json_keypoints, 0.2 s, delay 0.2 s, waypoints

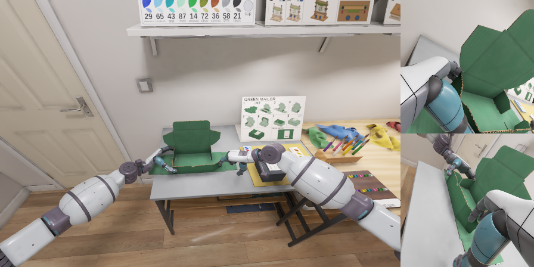R 592 -202 852, 12 17 -98, 51 84 21, 59, tips 21 4 153, 22 111 155, 9 54 93. L 680 95 846, -2 -94 -34, -100 2 2, 119, tips 22 20 147, 31 -139 146, 7 -140 149. Base. Camera 149 -7 1523, 74 -6 -67, -8 -100 0
{"right": {"points": [577.8, -222.4, 969.0, 572.6, -234.4, 843.4, 612.3, -168.7, 860.0], "thumb": [21.4, 3.9, 153.0], "index": [22.0, 111.3, 154.9], "middle": [8.5, 54.3, 92.9]}, "left": {"points": [682.1, 207.2, 887.2, 610.0, 95.6, 847.3, 749.0, 93.4, 844.5], "thumb": [21.8, 19.8, 147.0], "index": [31.0, -139.1, 145.7], "middle": [6.9, -139.9, 148.6]}, "base": [0.0, 0.0, 0.000]}

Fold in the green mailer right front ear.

{"right": {"points": [610.8, -189.1, 967.9, 605.5, -201.8, 842.2, 646.0, -135.1, 859.2], "thumb": [21.4, 3.9, 152.5], "index": [21.8, 113.3, 154.8], "middle": [8.5, 54.3, 93.0]}, "left": {"points": [682.2, 207.4, 885.6, 609.8, 96.0, 845.9, 748.7, 93.6, 842.5], "thumb": [20.2, 13.6, 148.4], "index": [29.8, -133.7, 147.6], "middle": [5.2, -134.0, 149.8]}, "base": [0.2, 0.1, 0.000]}
